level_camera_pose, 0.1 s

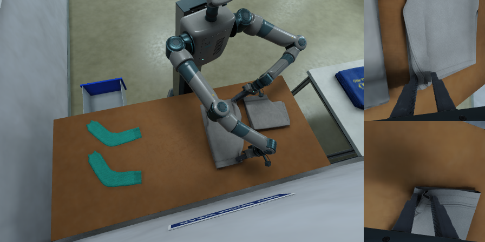R 425 1184 233, -31 95 -7, -92 -32 -23, 30. L 442 1183 676, -56 82 -14, -79 -58 -19, 30. Base. Camera 2034, 3 92 39, 100 -4 0
R606796308469595493408468477030 L610796419444582486421442481030 B500500500

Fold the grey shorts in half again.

R610795309475597494406474477030 L614795420445583487420444480030
